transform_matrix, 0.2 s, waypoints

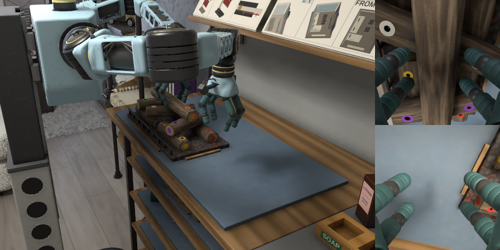R 401 -280 166, -1 0 -100, -40 92 0, 52, tips 18 -34 130, 19 34 131, -19 34 131, -19 -34 131. L 378 22 130, -2 -2 -100, 99 10 -2, 52, tips 19 34 130, 19 -34 131, -19 -34 131, -19 33 131. Base. Camera -53 -1084 572, 37 83 -41, 92 -40 1
right matrix: -0.915 -0.403 -0.007 0.401 -0.403 0.915 0.002 -0.280 0.005 0.004 -1.000 0.166; gripper: 0.052; thumb: 0.018 -0.034 0.130; index: 0.019 0.034 0.131; middle: -0.019 0.034 0.131; ring: -0.019 -0.034 0.131
left matrix: -0.100 0.995 -0.018 0.378 0.995 0.099 -0.017 0.022 -0.015 -0.020 -1.000 0.130; gripper: 0.052; thumb: 0.019 0.034 0.130; index: 0.019 -0.034 0.131; middle: -0.019 -0.034 0.131; ring: -0.019 0.033 0.131
base: 0.000 0.000 0.000

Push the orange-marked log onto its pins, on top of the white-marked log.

right matrix: -0.915 -0.403 -0.006 0.401 -0.403 0.915 0.001 -0.280 0.005 0.003 -1.000 0.166; gripper: 0.053; thumb: 0.018 -0.035 0.130; index: 0.019 0.035 0.131; ring: -0.019 -0.035 0.131
left matrix: -0.099 0.995 -0.017 0.374 0.995 0.099 -0.017 0.022 -0.015 -0.019 -1.000 0.166; gripper: 0.081; thumb: 0.019 0.048 0.131; index: 0.019 -0.049 0.131; middle: -0.019 -0.049 0.131; ring: -0.019 0.049 0.131
